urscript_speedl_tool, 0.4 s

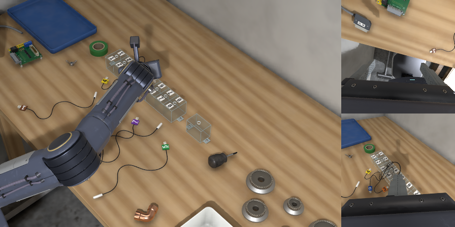R -61 1045 1174, 4 58 82, 98 -19 9, 0. L -554 1040 1237, 0 100 0, 79 0 -61, 110. Camera 1191, 1 72 69, 100 -2 0

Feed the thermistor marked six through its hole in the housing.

speedl(in_tool([-0.020, 0.061, 0.047, -0.04, 0.37, 0.84]), a=5) # right
rq_move(252) # right
speedl(in_tool([0.000, 0.000, 0.000, 0.00, 0.00, 0.00]), a=5) # left
rq_move(0) # left
